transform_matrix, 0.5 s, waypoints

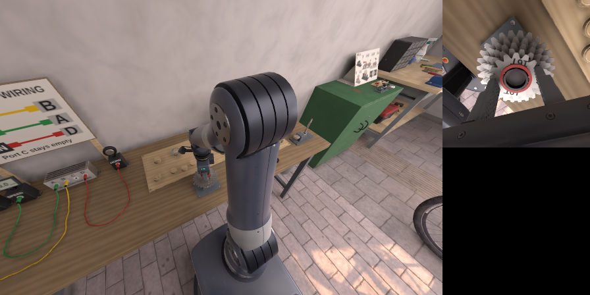R 393 8 113, 0 0 -100, 94 -34 0, 51. Base. Camera 12 117 688, 62 -31 -72, -45 -89 0
matrix: 0.341 0.940 0.001 0.393 0.940 -0.341 -0.001 0.008 0.000 0.001 -1.000 0.113; gripper: 0.051
base: 0.000 0.000 0.000

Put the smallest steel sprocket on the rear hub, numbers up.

matrix: 0.352 0.936 0.003 0.449 0.936 -0.352 -0.001 0.024 0.000 0.003 -1.000 0.133; gripper: 0.072
